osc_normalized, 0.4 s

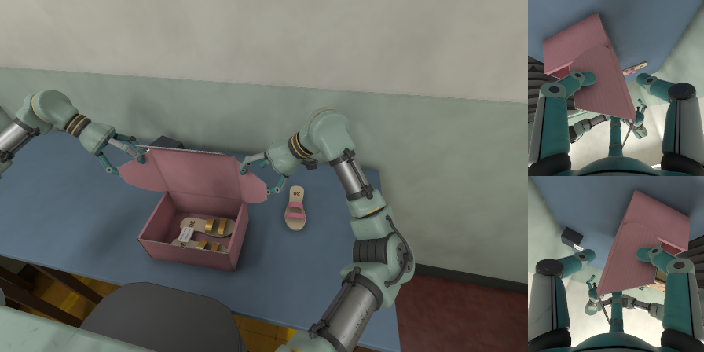R 537 -97 243, 4 68 -73, -99 11 5, 69, tips 0 -42 147, 38 19 146, -36 23 146. L 522 264 243, 8 -68 -73, 98 18 -6, 69, tips 0 42 147, 37 -19 147, -37 -22 147. Base. Camera 81 -241 721, 68 19 -71, 23 -97 -4

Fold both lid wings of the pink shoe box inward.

[-0.127, 0.077, -0.016, 0.079, 0.180, -0.453, 0.04, 0.000, 0.000, 0.000, -0.004, 0.013, 0.003, -0.005, -0.012, 0.005, -0.121, -0.089, -0.013, -0.095, 0.164, 0.464, 0.03, 0.000, 0.000, 0.000, -0.004, -0.007, 0.000, 0.000, 0.000, 0.000, 0.000, 0.000, 0.000]
